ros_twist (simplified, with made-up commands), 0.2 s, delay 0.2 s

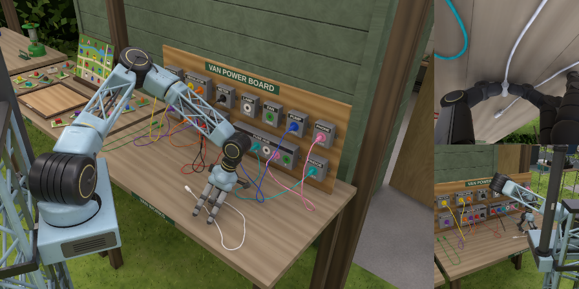R 547 159 5, -25 15 -96, -66 -75 6, 8, tips 0 -20 157, 30 120 161, 0 12 159, -30 115 164. Base. Camera 178 -888 985, 29 79 -54, 94 -34 1

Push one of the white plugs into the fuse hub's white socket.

twist: {linear: {x: -0.001, y: -0.001, z: 0.034}, angular: {x: 0.00, y: 0.00, z: 0.00}}
gripper: {position: 0.000}
thumb: {thumb_x: 0.000, thumb_y: 0.046, thumb_z: -0.031}
index: {index_x: 0.000, index_y: -0.005, index_z: 0.004}
middle: {middle_x: 0.000, middle_y: -0.072, middle_z: -0.053}
ring: {ring_x: 0.000, ring_y: -0.021, ring_z: 0.012}
cmd_vel: {linear: {x: 0.000, y: 0.000}, angular: {z: 0.00}}
